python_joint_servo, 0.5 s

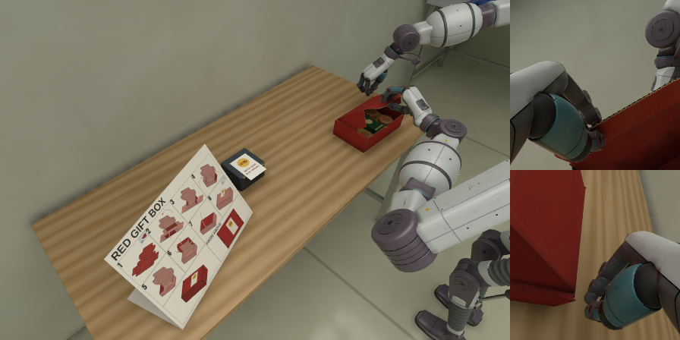R joints 99 42 -97 90 81 -42 -21, 784 -128 872, 14 -17 -98, 40 91 -10, 0, tips 21 49 153, 30 66 155, 6 65 154. L joints 52 46 -74 132 -52 -70 88, 603 45 987, 84 -13 -53, -52 8 -85, 0, tips 22 -49 153, 30 -68 155, 6 -69 153. Torso joints 499. Base. Camera 144 1055 1697, 54 -43 -72, -65 -76 -4
right.servo_j([1.721, 0.729, -1.693, 1.563, 1.412, -0.741, -0.368])
right.gripper.move(0.000)
right.move_thumb(0.021, 0.049, 0.153)
right.move_index(0.030, 0.066, 0.155)
right.move_middle(0.006, 0.065, 0.154)
left.servo_j([0.900, 0.800, -1.289, 2.299, -0.910, -1.214, 1.538])
left.gripper.move(0.000)
left.move_thumb(0.022, -0.049, 0.153)
left.move_index(0.030, -0.068, 0.155)
left.move_middle(0.006, -0.069, 0.153)
torso.move(0.499)
base.move(0.000, 0.000, 0.000)

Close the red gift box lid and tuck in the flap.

right.servo_j([1.709, 0.580, -1.740, 1.549, 1.237, -0.726, -0.262])
right.move_thumb(0.022, 0.053, 0.152)
right.move_index(0.029, 0.063, 0.154)
right.move_middle(0.006, 0.064, 0.154)
left.servo_j([0.901, 0.800, -1.290, 2.298, -0.908, -1.212, 1.538])
left.move_thumb(0.022, -0.060, 0.149)
left.move_index(0.030, -0.059, 0.151)
left.move_middle(0.006, -0.067, 0.152)
